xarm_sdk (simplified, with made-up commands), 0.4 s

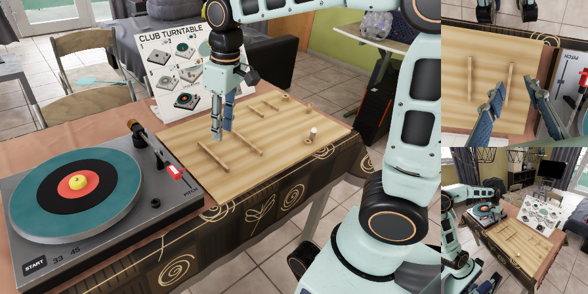R 439 31 164, 0 1 -100, -22 97 1, 42. Base. Camera 39 476 583, 52 -58 -63, -73 -69 2
arm.set_servo_cartesian([438.8, 30.8, 164.2, 179.6, 0.2, -167.0])
arm.set_gripper_position(258)
base.move(0.0, 0.0, 0.0)

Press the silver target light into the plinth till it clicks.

arm.set_servo_cartesian([422.6, -69.1, 157.4, 180.1, 0.0, -153.3])
